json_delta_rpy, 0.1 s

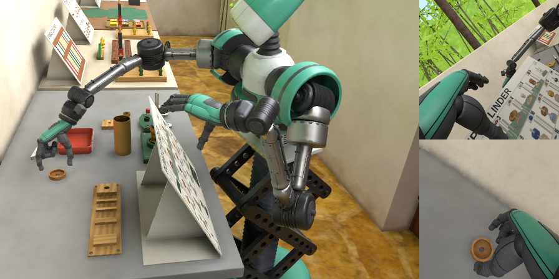R 683 -150 865, -1 29 -96, 100 -1 -1, 45, tips 15 5 124, 15 88 125, 6 43 74, -10 40 66, -22 39 60. L 410 206 1118, 31 -52 -80, -41 69 -60, 96, tips 15 12 123, 21 -106 124, 4 -106 125, -13 -107 122, -28 -104 102. Base. Camera 763 998 1536, -42 -78 -46, -90 44 7

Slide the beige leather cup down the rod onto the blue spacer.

{"right": {"position": {"x": -0.5, "y": 0.0, "z": -7.5}}}
